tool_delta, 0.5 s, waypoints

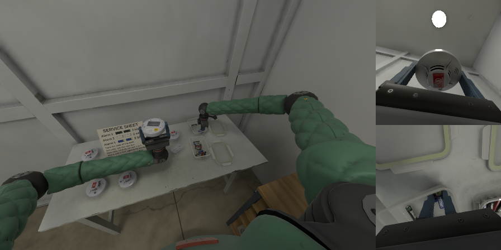R 120 724 728, 1 100 0, 18 0 -98, 22. L -148 381 398, 1 -100 0, 96 1 29, 99. Base. Head -17 42. Camera 758, 0 68 74, 100 0 0

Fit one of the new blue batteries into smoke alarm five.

R500500500500501500478 L500500500501500500490 B500500500 E501500
